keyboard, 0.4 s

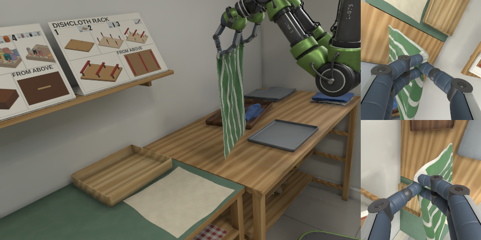R 271 144 1324, -39 90 21, 78 44 -44, 0, tips 0 -7 145, 12 4 146, -12 4 146. L 136 144 1058, -40 90 18, -82 -44 36, 0, tips 0 7 145, 12 -6 146, -12 -5 147. Base. Camera 635, -4 35 94, 99 12 0

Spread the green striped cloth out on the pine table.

R> d7 f1 s6 k1 e1 l3 L> d8 f1 s5 k1 q1 l2
